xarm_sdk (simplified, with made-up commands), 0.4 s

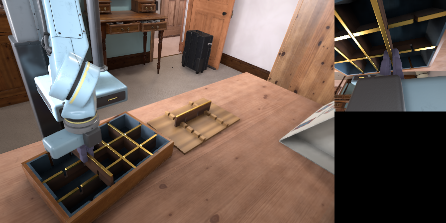R 568 -126 80, 0 0 -100, 18 -98 0, 5. Camera 938 -234 460, -60 57 -56, 64 77 9
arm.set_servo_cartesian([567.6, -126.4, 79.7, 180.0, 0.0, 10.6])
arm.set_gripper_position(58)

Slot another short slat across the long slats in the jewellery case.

arm.set_servo_cartesian([567.6, -126.4, 46.4, 180.0, 0.0, 10.6])
arm.set_gripper_position(0)
